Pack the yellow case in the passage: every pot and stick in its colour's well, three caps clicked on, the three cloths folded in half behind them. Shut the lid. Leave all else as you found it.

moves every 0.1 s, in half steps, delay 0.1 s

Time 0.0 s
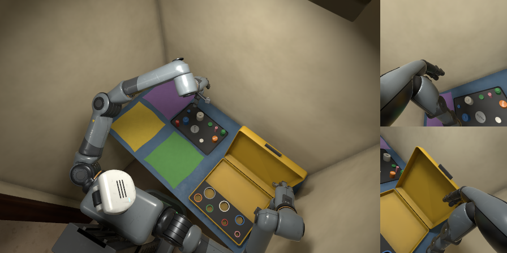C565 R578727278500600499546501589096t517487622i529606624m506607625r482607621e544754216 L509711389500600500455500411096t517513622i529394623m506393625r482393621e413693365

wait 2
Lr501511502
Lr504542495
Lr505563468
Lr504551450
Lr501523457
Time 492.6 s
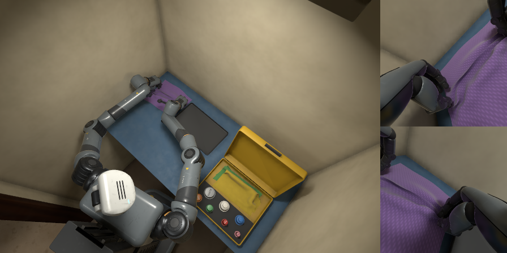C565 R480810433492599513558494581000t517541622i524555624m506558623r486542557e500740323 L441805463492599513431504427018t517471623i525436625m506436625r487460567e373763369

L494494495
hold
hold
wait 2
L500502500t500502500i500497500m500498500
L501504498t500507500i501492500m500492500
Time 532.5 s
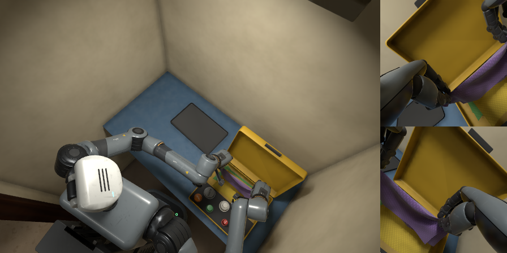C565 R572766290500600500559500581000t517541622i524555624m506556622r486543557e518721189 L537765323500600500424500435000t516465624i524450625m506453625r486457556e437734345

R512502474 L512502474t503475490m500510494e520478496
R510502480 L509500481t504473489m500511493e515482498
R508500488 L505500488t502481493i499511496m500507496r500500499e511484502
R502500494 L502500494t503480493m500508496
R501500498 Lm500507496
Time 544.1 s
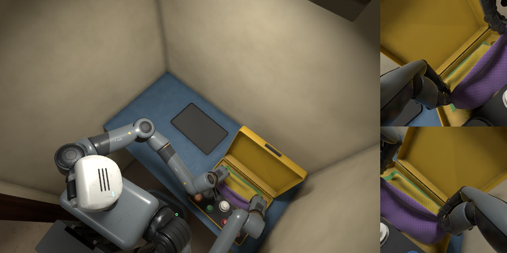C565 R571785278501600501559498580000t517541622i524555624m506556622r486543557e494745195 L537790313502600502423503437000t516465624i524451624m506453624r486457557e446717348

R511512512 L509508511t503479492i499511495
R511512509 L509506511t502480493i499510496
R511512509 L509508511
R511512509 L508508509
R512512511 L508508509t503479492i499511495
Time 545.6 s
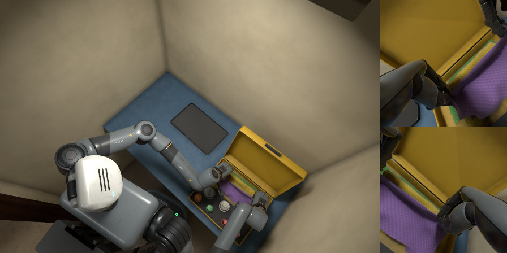C565 R577793284501600501559498581000t517541622i524555624m506556622r486543557e500749201 L542794318502600502423503437000t516465624i524451624m506453624r486457556e447718346

hold
R502502501 L499500502501500498500t503478493i499511496m500508496r500500501
R503504503 L500502503t503475491i499512495m500509495
R506506505501500498500 L503504505t504472489i499514494m500511494
R508506507 L506506505501500498500t504469486i499516492m500513492
R509508508503500500500 L506506505t505466484i499518491m500514491
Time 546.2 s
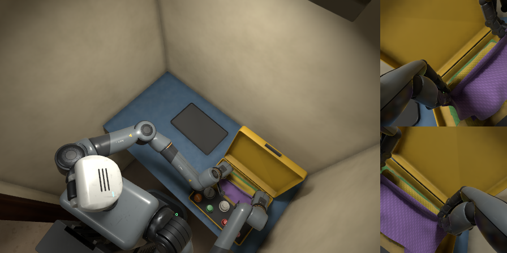C565 R578794285502600502559497581000t517541622i524555624m506556622r486543557e501749202 L543795319503600503423504436000t516465624i524451625m506454624r486457557e447719346

R509510508 L506506505501500498500t505463482i498520491m500515490
R509512508503500497500 L505506507501500498500
R509510508 L505508507503500497500
R508510509 L506508508
R508510509501500498500 L506506508501500498500
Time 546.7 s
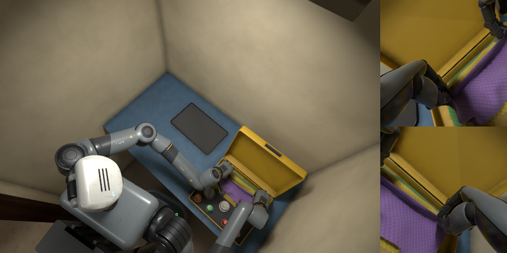C565 R581797288503600504559495581000t517541622i524555624m506556622r486543557e502751204 L545797321505600505423507436000t516464624i524451625m506454624r486457557e447720344

R511510509503502497500 L506506508501500498500e494516495
R511510509 L506508508503500497500e492522493
R508510509501500498500 L503508508
R509510508501500498500 L505506507501500498500
R509510508503500497500 L506506508501500498500
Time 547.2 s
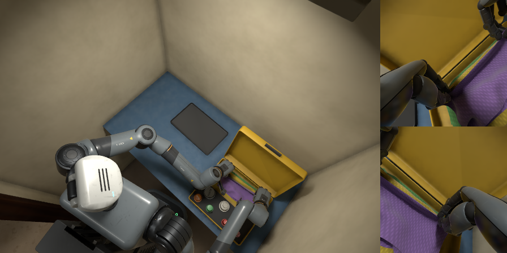C565 R583800291504600505559493580000t517542622i524555624m506556623r486543557e503753207 L546799323506600506423509436000t516464624i524451625m506454624r486457557e447723343

R509510508 L506506505
R506508505501500498500 L503504505501500498500
R503504503 L502504504
L500502503501500498500
R500500500
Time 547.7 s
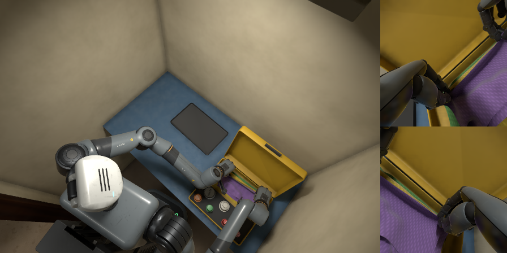C565 R585801292505600507559491580000t517542622i524555624m506556623r486543557e503753208 L548800324507600507423510436000t516464624i524451625m506454624r486457557e447724342

hold
hold
R502498501503500500500t504526487i499484493m500490495 L500500503t505467484i499517492m500512492
Rt502512495i500494497m500497498r500499504 L502498504501500498500t503481493i500504498m500500497r500502504
R503498500501500498500t501495500i500505500m500505501r500500507 L502498504t501499498i501491500m500487500r500500506
R504498501501500498500t500489501i501509500m500507502r500498509 L502498504t500506500i501487500m500484501r500502508
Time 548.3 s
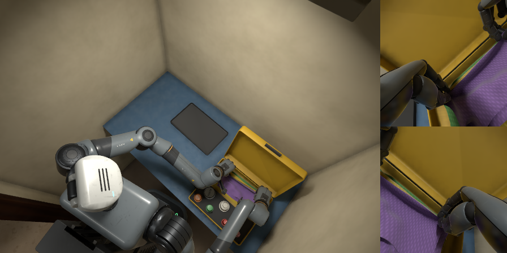C565 R585801292506600508559490580000t517541622i524555624m506557623r487542559e503753208 L548800324508599508424511436000t517463624i524448625m506451624r487458559e447724342

R503498503503500497500t500487502i501509501m500507502 L503498505501500498500t500509500i501487499m500485501r500502507
R502498504503500497500t500491502 L505498504i501492500m500492501
Rt500497501i500501500m500501500 L505498504501502498500t500503500i500498500m500498500
R502498504504500498500 L506498502501502498500
L503500503501500498500m500501500
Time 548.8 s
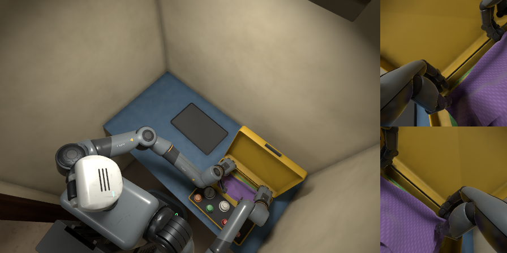C565 R586801293508599511559487580018t517529624i525564624m506564624r487540566e503754209 L549799326509599509423513437018t517471623i525436625m506436625r487460567e447724341

R502500501501500498500 L502500501
L502500501501500498500
hold
hold
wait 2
R500494500 L500492500
